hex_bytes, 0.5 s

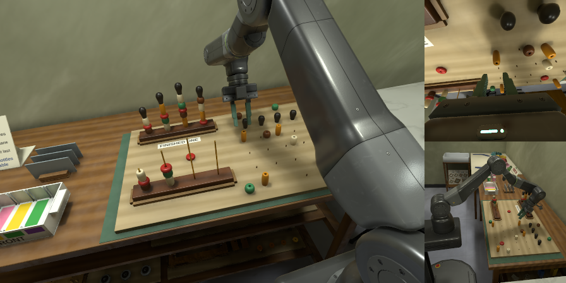R 62 432 648, 5 86 -50, 99 1 11, 34. Base. Camera 533, -6 61 79, 100 9 0

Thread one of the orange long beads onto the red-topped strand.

87E851892800800800B1B800800800
